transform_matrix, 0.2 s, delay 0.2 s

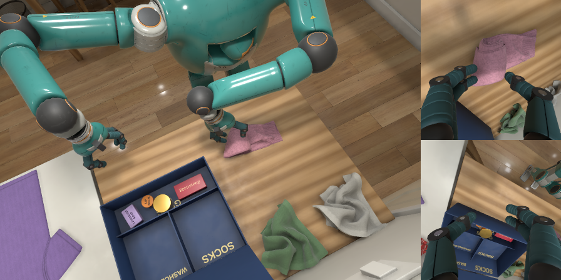R 370 -461 189, -1 1 -100, -58 82 1, 52, tips 0 -35 145, 12 34 147, -12 34 147. L 404 -102 74, 13 30 -94, 35 88 33, 48, tips 0 33 145, 12 -32 147, -12 -32 147. Base. Camera 719 -217 852, -39 5 -92, 34 94 -9
right matrix: -0.817 -0.576 -0.006 0.370 -0.576 0.817 0.007 -0.461 0.001 0.009 -1.000 0.189; gripper: 0.052; thumb: 0.000 -0.035 0.145; index: 0.012 0.034 0.147; middle: -0.012 0.034 0.147
left matrix: -0.926 0.354 0.129 0.404 0.376 0.876 0.302 -0.102 -0.006 0.328 -0.945 0.074; gripper: 0.048; thumb: 0.000 0.033 0.145; index: 0.012 -0.032 0.147; middle: -0.012 -0.032 0.147
base: 0.000 0.000 0.000

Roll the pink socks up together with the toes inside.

right matrix: -0.817 -0.576 -0.006 0.370 -0.576 0.817 0.007 -0.460 0.000 0.009 -1.000 0.190; middle: -0.012 0.034 0.146
left matrix: -0.916 0.376 0.137 0.401 0.400 0.867 0.297 -0.104 -0.007 0.327 -0.945 0.067; gripper: 0.055; thumb: 0.000 0.036 0.145; index: 0.012 -0.036 0.147; middle: -0.012 -0.036 0.147
